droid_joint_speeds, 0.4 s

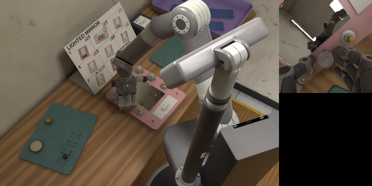R joints -10 31 24 121 -33 38 -128, 447 236 66, 0 0 -100, -98 19 0, 46, tips 0 -36 176, 30 33 178, 0 34 178, -30 33 178. Torso joints 734. Base. Camera -357 431 1270, 55 -18 -81, -31 -95 0

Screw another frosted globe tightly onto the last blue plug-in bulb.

[0.14, 0.04, 0.17, 0.00, -0.19, 0.04, -0.67, 0.82, 0.000, 0.018, 0.000, 0.000, -0.015, 0.000, 0.000, -0.019, -0.001, 0.000, -0.018, 0.000, 0.000, 0.000, 0.000, 0.000]
